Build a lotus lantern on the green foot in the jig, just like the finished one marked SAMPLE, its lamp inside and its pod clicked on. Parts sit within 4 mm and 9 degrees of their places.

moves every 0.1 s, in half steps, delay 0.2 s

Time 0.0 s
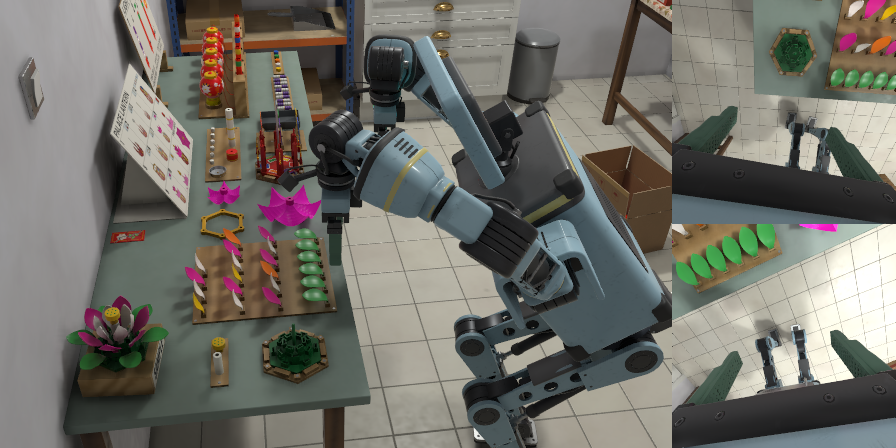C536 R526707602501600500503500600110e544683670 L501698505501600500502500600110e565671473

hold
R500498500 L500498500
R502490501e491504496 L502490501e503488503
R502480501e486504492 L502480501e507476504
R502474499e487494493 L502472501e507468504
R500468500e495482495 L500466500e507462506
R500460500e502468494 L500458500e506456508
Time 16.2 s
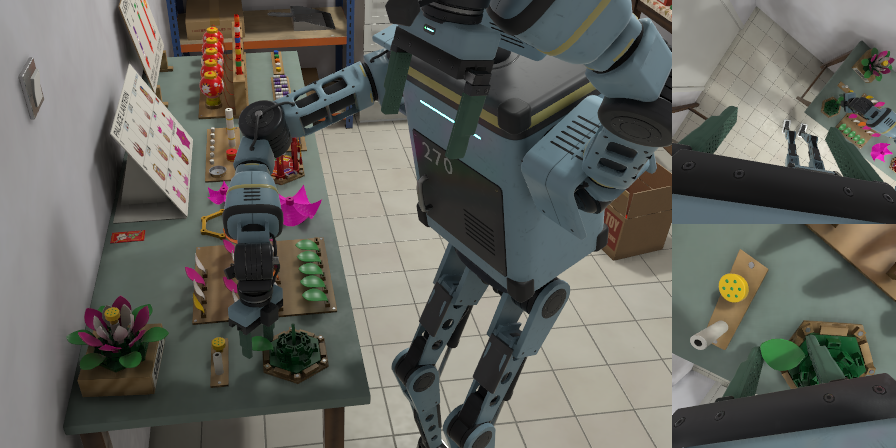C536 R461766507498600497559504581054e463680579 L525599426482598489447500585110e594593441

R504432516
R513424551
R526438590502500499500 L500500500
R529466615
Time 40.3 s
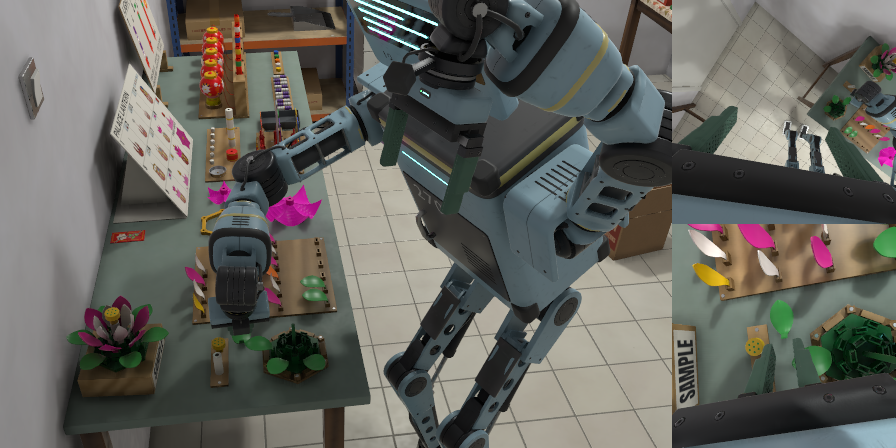C536 R451758512493593537598500519023e460701565 L525616425483598490447500585110e596608442

R500530506457502491500
R499512502480500497500
R501502498
hold
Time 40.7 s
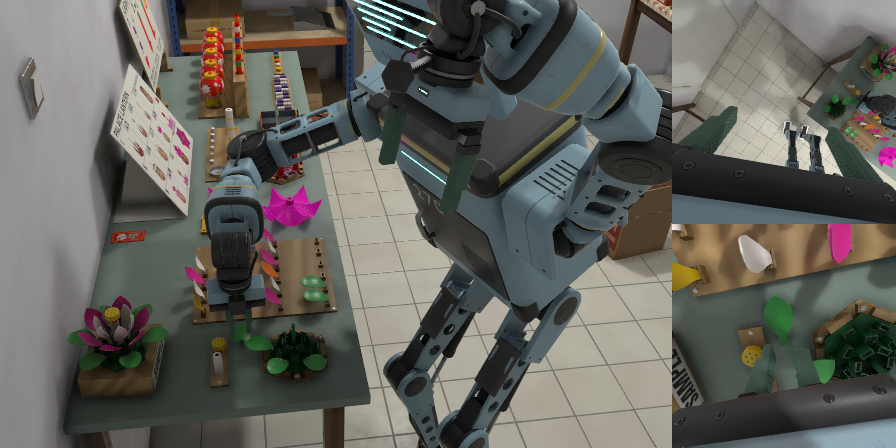C536 R451764516500600501599499517023e454703591 L525616426483598489447500585110e596608442

hold
R500506500500502500500 L500500500
R501514498
R501524498
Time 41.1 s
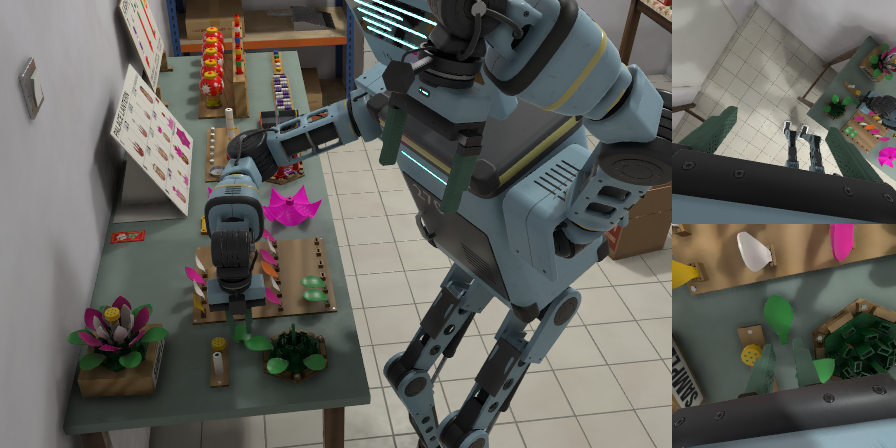C536 R451764516501600500599499517023e454704592 L525616426483598489447500585110e596608442

R501530498
R501530498
R500524500
R499514502
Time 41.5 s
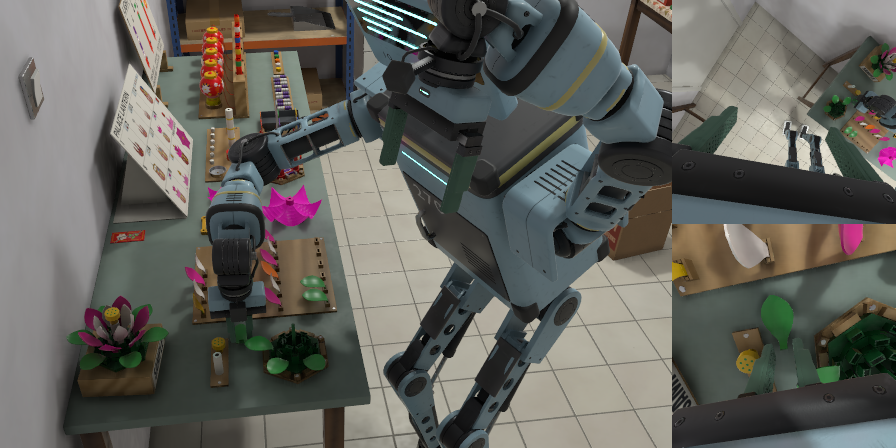C536 R451770515501600500599499516023e455706591 L525616426483598489447500585110e596608442

R500506500
R500504500
hold
R500500500
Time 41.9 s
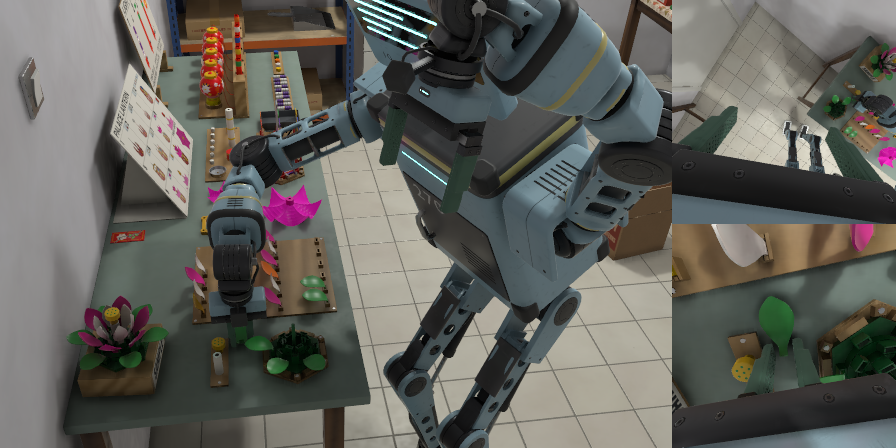C536 R451772515501600500599499516023e455707591 L525616426483598489447500585110e596608442

R500498500500500500477
hold
R500500500
hold
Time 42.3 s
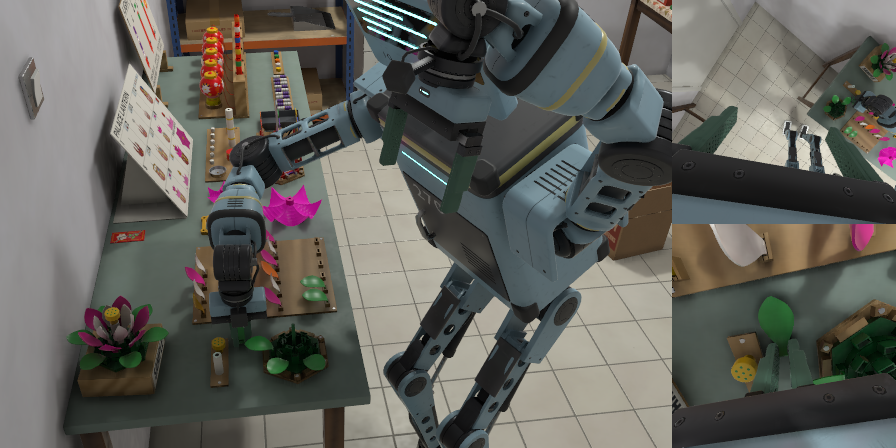C536 R451772515501600500599499516010e455707591 L525616426483598489447500585110e596608442

R500500500
R500494500
R500486500
R500480500
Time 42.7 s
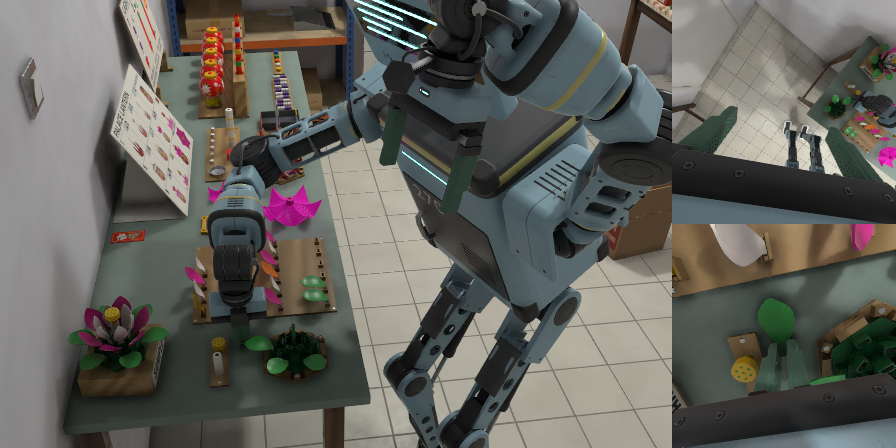C536 R451772515501600500599499516009e455707591 L525616426483598489447500585110e596608442

R500482500
R500490500
hold
R500500500
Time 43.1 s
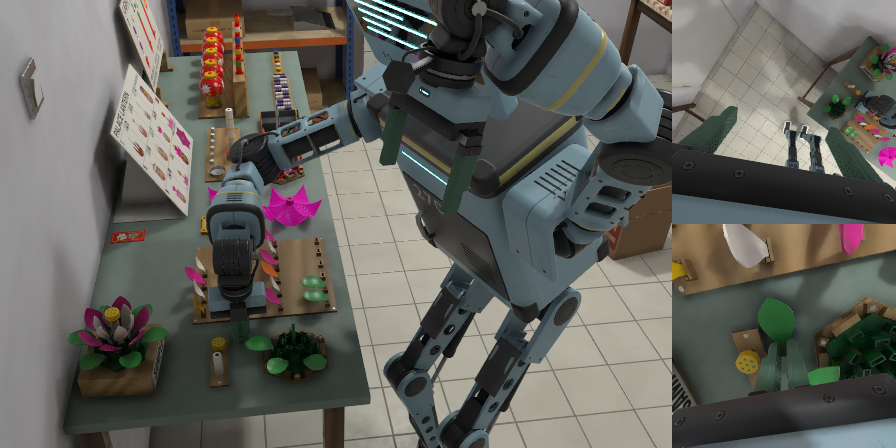C536 R451768515500600500599500516009e455705592 L525616426483598489447500585110e596608442

hold
R510494503498496499500
R537478510496486499500
R570466516494470498500
R604472521493446496500
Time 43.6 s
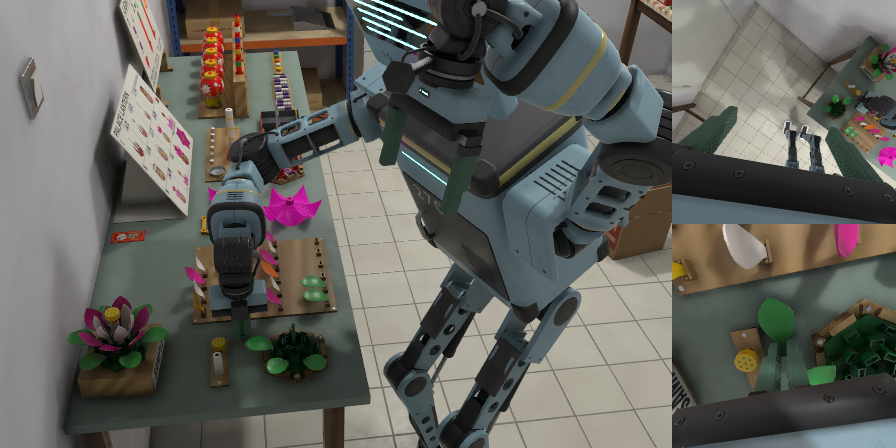C536 R453767516501600499598499519009e455705592 L525616426483598490447500585110e596608442

R625484527491428494500
R634492531492420492500
R636498532490420489500
R633508531493422488500
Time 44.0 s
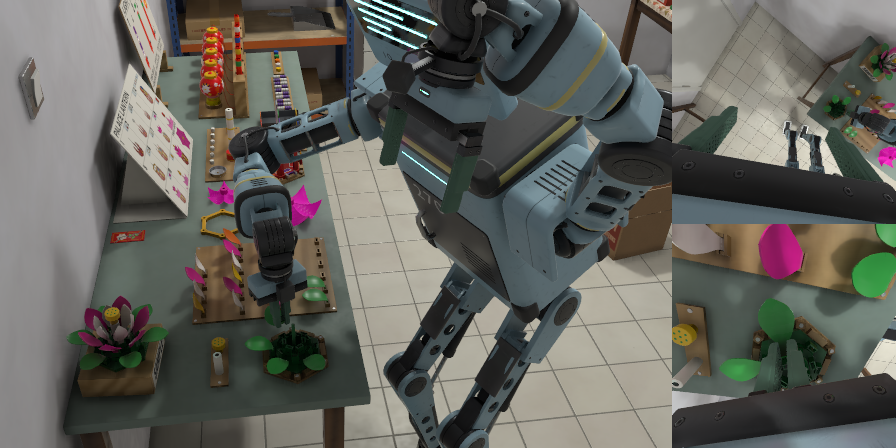C536 R476762521505600494582499558009e454705598 L525616426483598490447500585110e596608442

R617518527495432488500
R580534517498456493500e510522486
R543540509499480496500e508518492
R517526505
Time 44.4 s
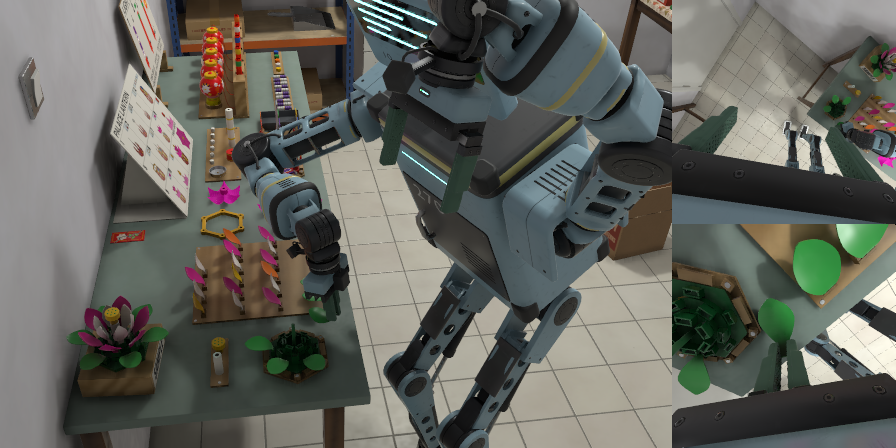C536 R502764527516599494541499591009e456709598 L525616426483598489447500585110e596608442

hold
hold
hold
R498506499
R498512499
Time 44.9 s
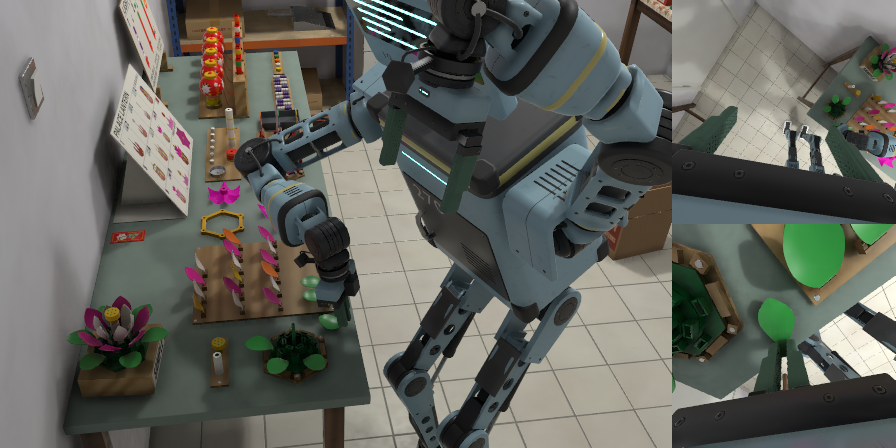C536 R505769528517598495537498593009e457711597 L525616426483598489447500585110e596608442

R500512500
R500506500499500502511
hold
hold
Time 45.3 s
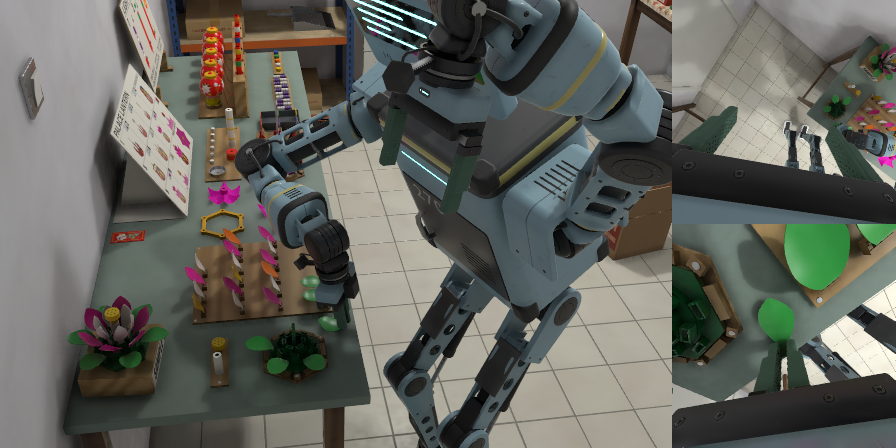C536 R505770528517598495537498593009e457712597 L525616426483598489447500585110e596608442

hold
hold
R498490499
R496478501
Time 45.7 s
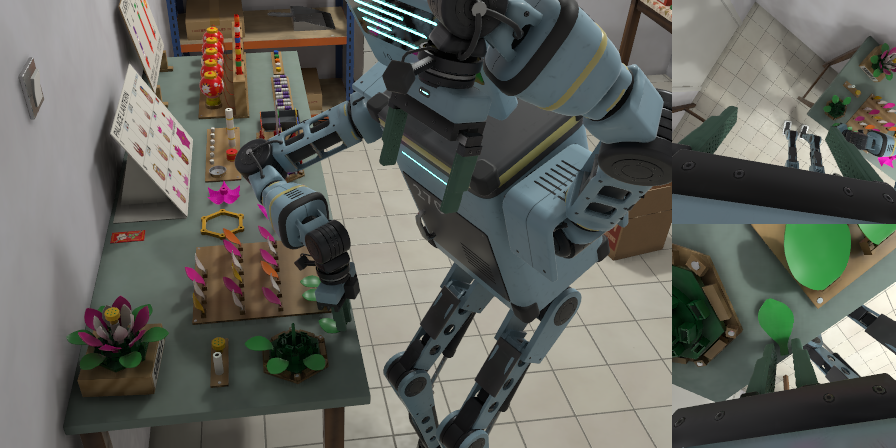C536 R505771528516599495537499593020e457712597 L525616426483598489447500585110e596608442

R493464502
R493456502
R495448503
R495446503
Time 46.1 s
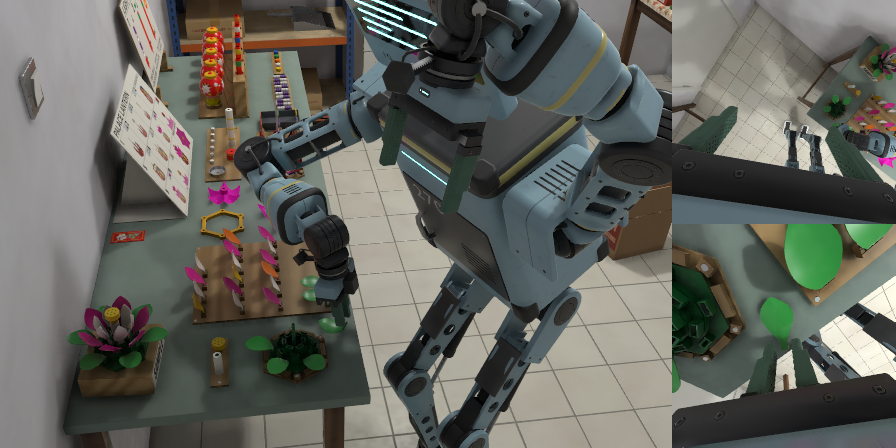C536 R504766528516599495537499593020e456710597 L525616426483598489447500585110e596608442

R498464501
R498486499
R500498500
hold
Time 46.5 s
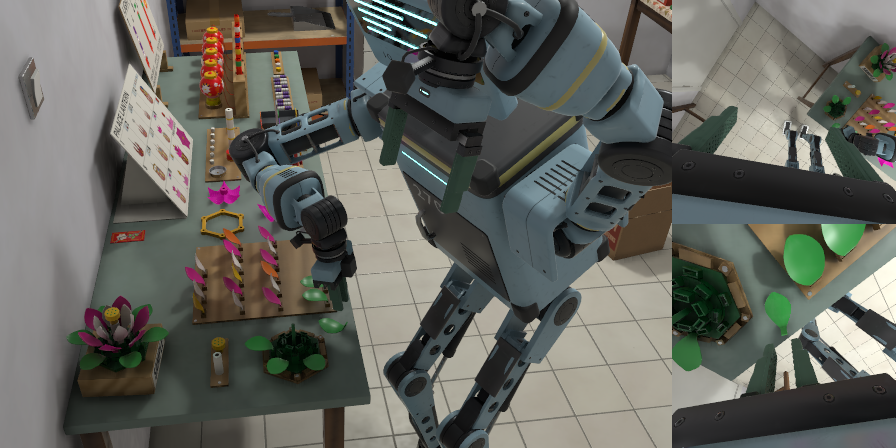C536 R503756528516599495537499593020e454705597 L525616426483598489447500585110e596608442

B499500500
B490500500
B476500500
B461500500
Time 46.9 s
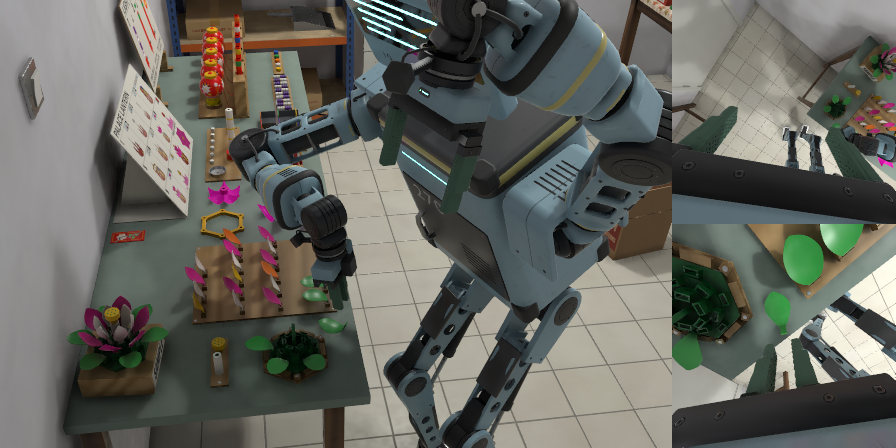C536 R504756529517598495537499593020e454705597 L525616426483598490447500585110e596608442

B453500500
B453500500
B462500500
B478500500
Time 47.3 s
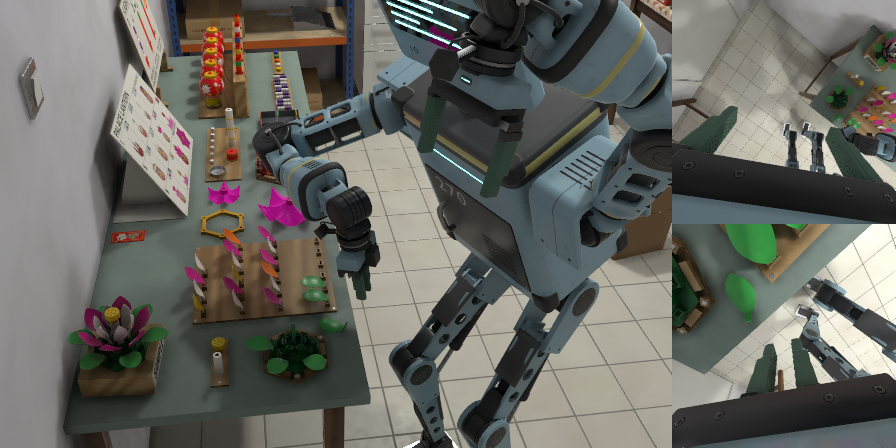C536 R518756538516599495537499593020e467705605 L540616435483598489447500585110e608608449

hold
hold
hold
hold
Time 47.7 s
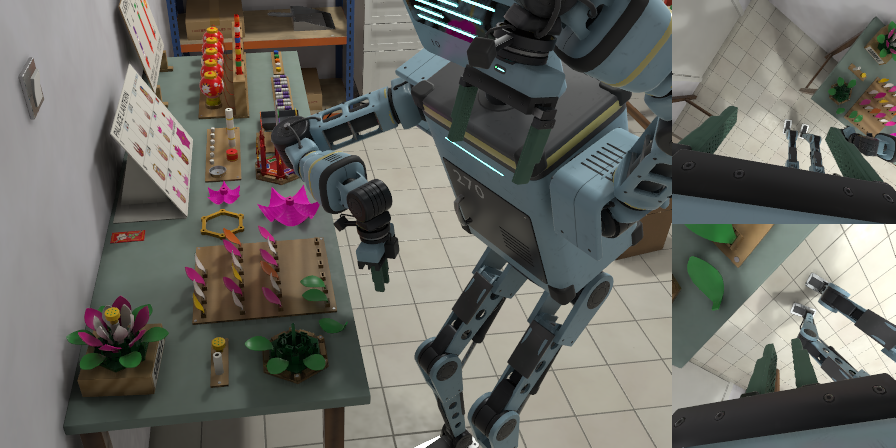C536 R525756542516599495537499593020e476705611 L547616440482598489447500585110e618608455

hold
hold
hold
hold
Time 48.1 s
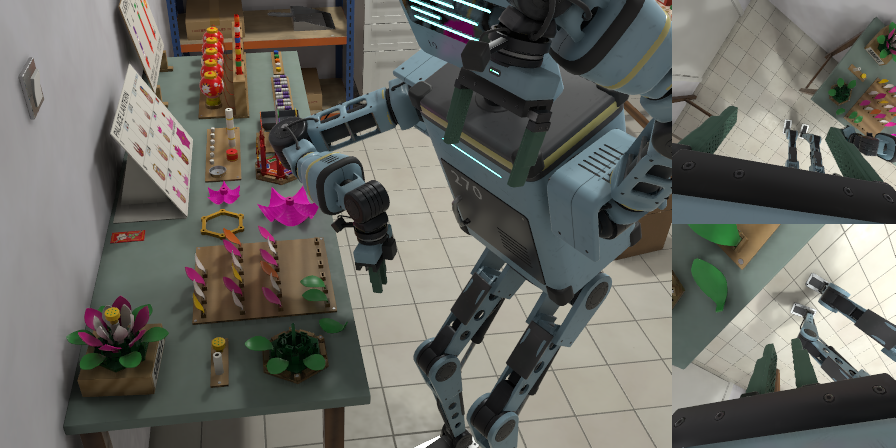C536 R525756542516599495537499593020e475705610 L546616439483598489447500585110e617608455

hold
hold
R500502500 L502496501
Re503496503 L502490501e503490505
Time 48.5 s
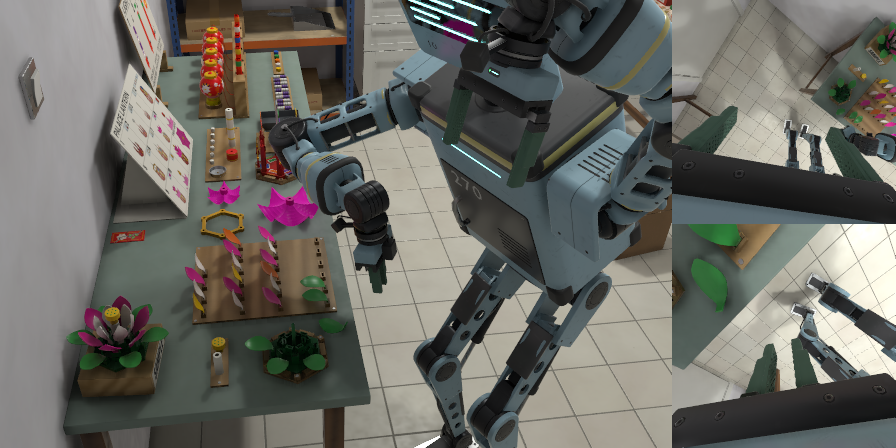C536 R525756542516599495537499593020e476705610 L546616439483598489447500585110e617608455

R500502500e507488504 L501480502e505480505
Re511478507 L503470503499500502500e505472503
R502504501e514474508 L503466503e506468502
Re516470508 L502464501e504464501
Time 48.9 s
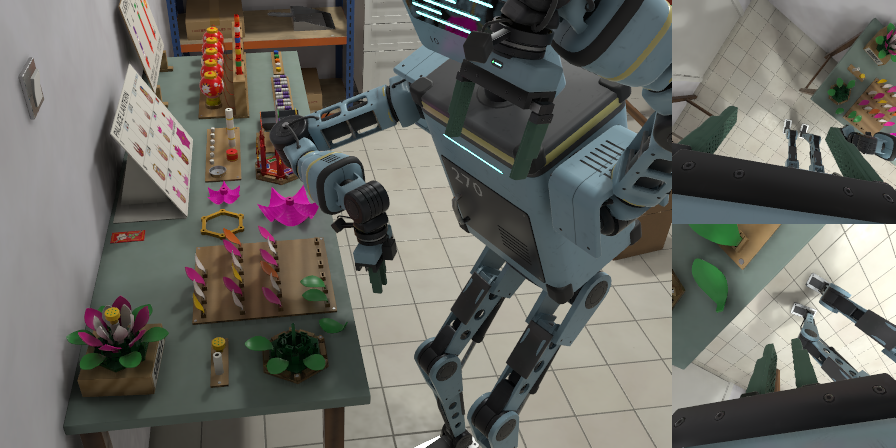C536 R525756542516599495537499593020e476704611 L547613439483598489447500585110e617606456

Re518466509 L502462501e502462501
Re520464509 L500462500e500464500
R499500502e521464508 L500464500e499468498
Re519466507 L498470499e495476497
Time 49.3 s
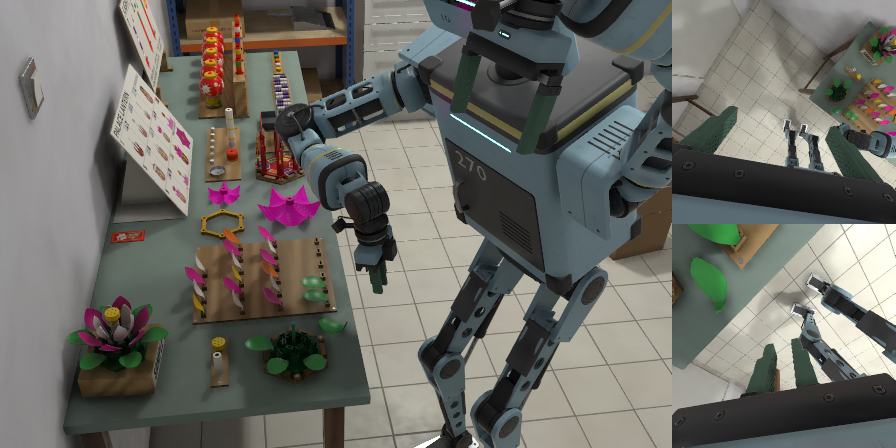C536 R525756542516599495537499593020e480698612 L547604440482598489447500585110e618598456

R500500500e517472505 L497476497e491484494
R500498500e514478504 L495484497e489492493
R498498499e508486502 L493496496e489498493
L495504497501500498500
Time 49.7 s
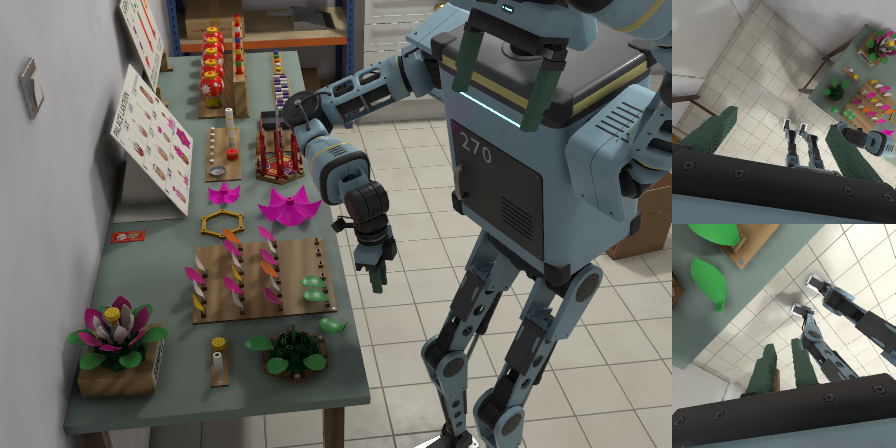C536 R525756542516599495537499593020e485689614 L547597440482598489447500585110e616592456

R501498498 L499502498
hold
hold
hold
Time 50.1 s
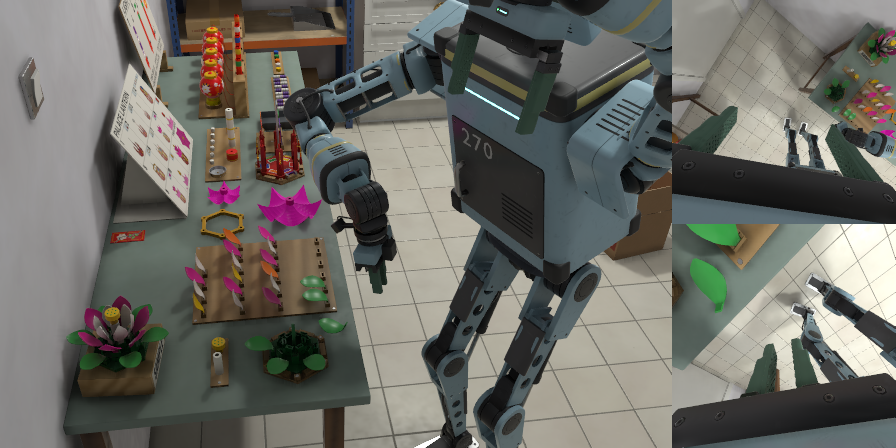C536 R525756542517598495537499593020e485689614 L546598439483598490447500585110e615592455

R479508478511500528503
R456518455523498556500
R445524442530498576500
R443528441533498585500
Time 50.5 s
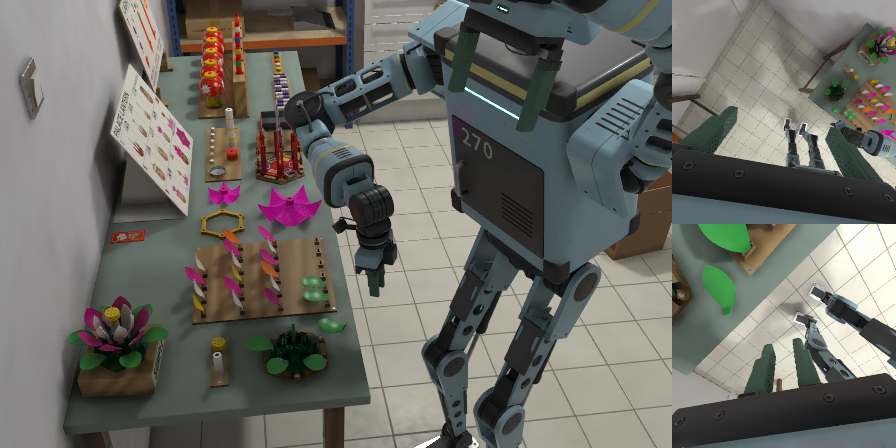C536 R520758537498600503537498593023e486688602 L546598439483598489447500585110e615592455

R449526451528498576500 L500500500
R458520464518498557500
R476512481510500532500
R491504494
